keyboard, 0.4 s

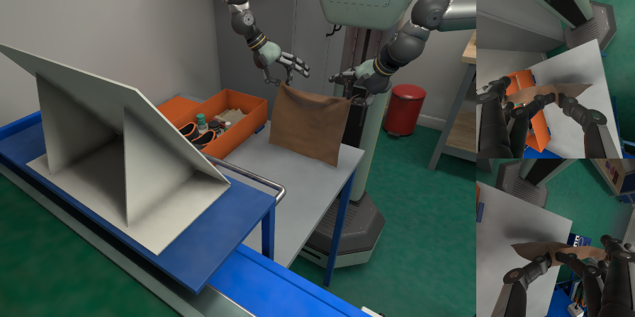R 132 458 993, 56 82 -9, 80 -56 -18, 0, tips 0 -11 144, 23 77 145, 0 5 144, -23 78 145. L 314 457 863, -26 82 51, 42 57 -71, 0, tips 0 10 144, 23 -77 145, 0 -6 145, -23 -77 146. Base. Camera 711, -3 61 79, 100 5 0

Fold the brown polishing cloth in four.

R> d16 r8 w21 L> d15 r7 w20
